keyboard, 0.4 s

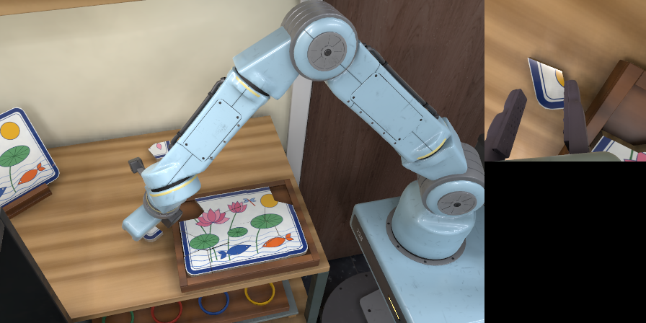R -185 764 565, -32 91 25, 63 0 78, 41. Base. Camera 1648, 0 73 69, 100 1 0

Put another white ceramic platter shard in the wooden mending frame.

> f11
